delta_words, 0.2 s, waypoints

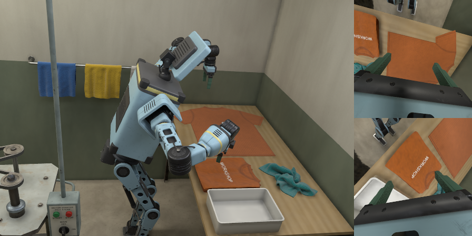R 333 920 1397, 5 89 45, 36 -44 83, 110. L 270 769 1925, 0 100 0, -15 0 99, 110. Base. Camera 1981, 5 47 88, 99 -11 0

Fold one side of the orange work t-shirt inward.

R left 2 down 9 away 29 tipaway 2 ccw 4 L right 0 B500500500
